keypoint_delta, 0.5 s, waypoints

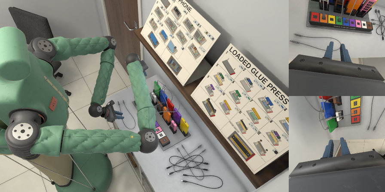R -44 1295 992, 27 95 17, -81 32 -49, 23. L -197 1481 793, 69 70 18, 32 -7 -94, 23. Base. Camera 1625, -2 84 54, 100 3 0

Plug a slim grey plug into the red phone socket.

R435561379434483578426473586 L413546548500501487504499497 B500500500
